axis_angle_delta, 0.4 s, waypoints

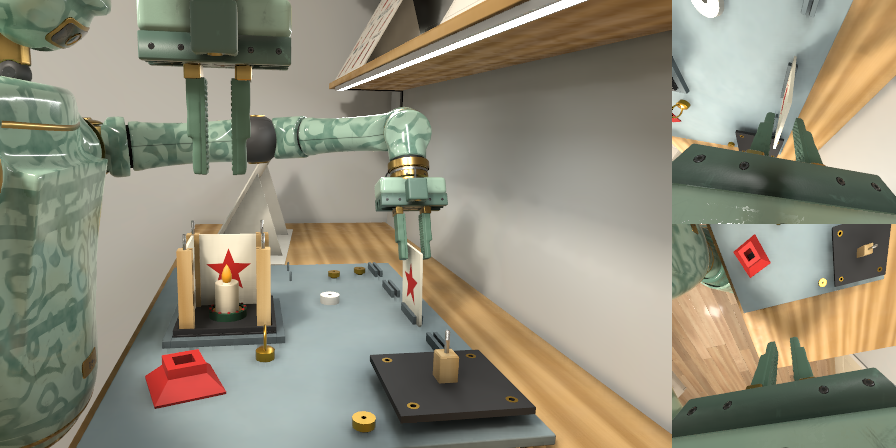R 360 -299 294, 0 0 -100, 100 0 0, 19. L 644 69 123, 0 -38 -92, 100 0 0, 27. Base. Camera 388 -738 322, 15 97 -18, 99 -15 2

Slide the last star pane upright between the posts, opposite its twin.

left position: 0.1 0.0 0.0; rotation: 1.00 0.07 0.00 0.5; gripper: 0.0
base: 0.0 0.0 0.0
